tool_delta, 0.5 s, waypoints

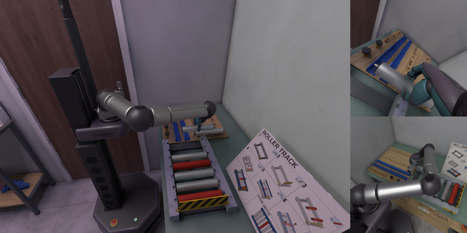R 118 620 821, -1 100 3, -14 -3 99, 31, tips 15 24 124, 22 70 125, 5 70 125, -10 42 56, -22 41 51. Base. Camera 745, -2 55 84, 100 3 0

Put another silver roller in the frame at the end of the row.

R579408512500501499485t504543481i498477492m500479492r500501500l500500500 B500500500
